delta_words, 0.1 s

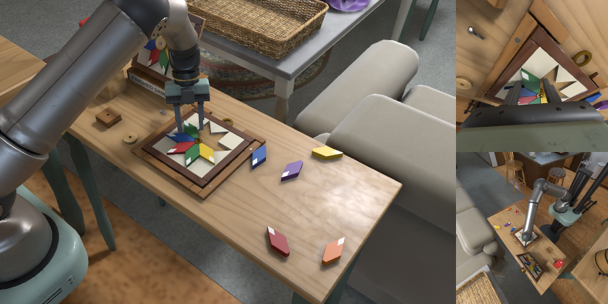R -99 775 841, 4 94 -33, 99 0 11, 46. Base. Camera 809, 0 72 69, 100 0 0

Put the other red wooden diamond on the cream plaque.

R right 4 up 18 near 5 ccw 1
